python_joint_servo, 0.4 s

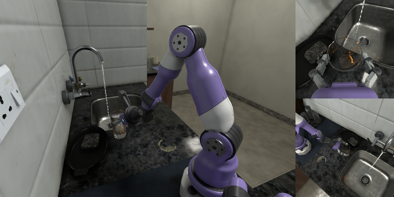R joints 18 23 133 0 -29 0, 385 -123 73, 77 -24 -59, -30 -95 0, 82. Camera 39 317 442, 38 -82 -43, -91 -42 0
arm.servo_j([0.311, 0.396, 2.322, -0.004, -0.512, -0.007])
arm.gripper.move(0.082)

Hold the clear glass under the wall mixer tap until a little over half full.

arm.servo_j([0.313, 0.436, 2.296, -0.006, -0.527, -0.009])
